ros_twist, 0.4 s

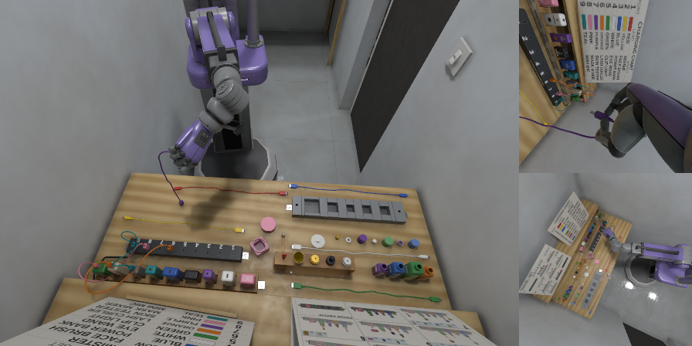R 649 -92 338, -14 -79 -60, 98 -18 0, 0, tips 18 37 104, 19 58 104, 7 32 70, -8 29 64, -17 31 57. Base. Camera 1076 106 891, -55 3 -83, 9 100 -2

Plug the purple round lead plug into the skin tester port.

twist: {linear: {x: -0.059, y: -0.126, z: 0.026}, angular: {x: -0.01, y: 0.00, z: 0.00}}
gripper: {position: 0.000}
thumb: {thumb_x: 0.000, thumb_y: 0.000, thumb_z: 0.000}
index: {index_x: 0.000, index_y: 0.000, index_z: 0.000}
middle: {middle_x: 0.000, middle_y: 0.000, middle_z: 0.000}
ring: {ring_x: 0.000, ring_y: 0.000, ring_z: 0.000}
little: {little_x: 0.000, little_y: 0.000, little_z: 0.000}
cmd_vel: {linear: {x: 0.000, y: 0.000}, angular: {z: 0.000}}
